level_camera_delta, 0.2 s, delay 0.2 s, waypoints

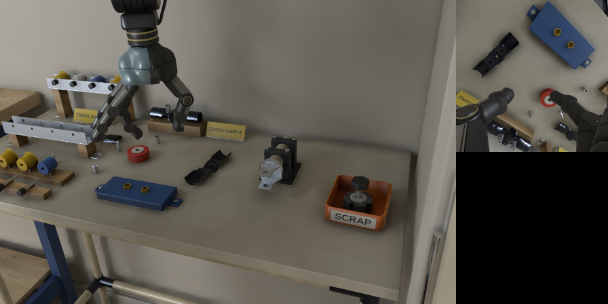R -176 402 857, 1 100 -1, -97 0 -25, 63, tips 0 -44 176, 30 124 157, 0 42 178, -30 125 157. Camera 500, -3 49 87, 100 6 0

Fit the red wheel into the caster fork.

R440520531500467501500t500500500i500500501m500500500r500499500
